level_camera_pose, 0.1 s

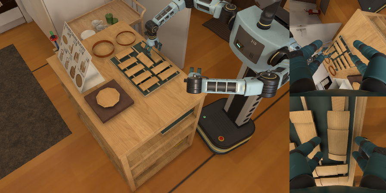R 4 1256 1265, 3 100 2, 81 -4 58, 67, tips 19 -42 131, 19 42 131, -19 42 131, -19 -42 131. L 213 1003 797, 16 69 71, -12 73 -67, 61, tips 19 39 131, 19 -39 131, -19 -39 131, -19 38 131. Base. Camera 1328, -4 82 57, 100 5 0
R501814566503600502581496558067t500500500i500500500m500500500r500500500 L553751449516569571488573433061t500500500i500500500m500500500r500500500 B500500500

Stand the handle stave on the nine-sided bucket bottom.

R501815567504600503582495557068 L553751449516569571488573433062
